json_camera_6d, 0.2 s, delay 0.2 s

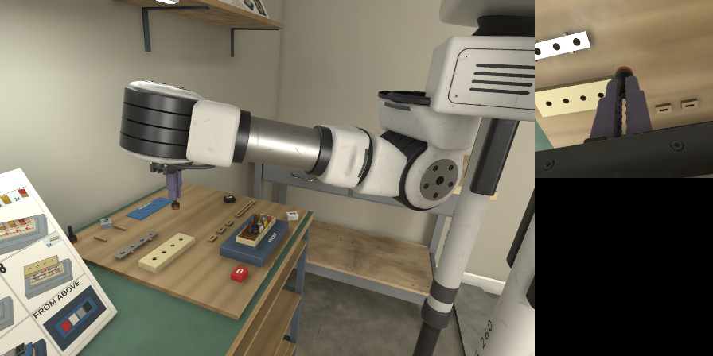R -237 41 788, -5 93 35, 37 -31 87, 6. Base. Camera 450, 5 -93 -36
{"arm": {"position": [-0.237, 0.041, 0.788], "rotation": [-0.926, -0.180, 0.332, 0.374, -0.309, 0.875], "gripper": 0.006}, "base": [0.000, 0.000, 0.000]}

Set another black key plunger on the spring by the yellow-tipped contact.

{"arm": {"position": [-0.136, 0.038, 0.777], "rotation": [-0.927, -0.173, 0.334, 0.373, -0.312, 0.874], "gripper": 0.004}, "base": [0.000, 0.000, 0.000]}
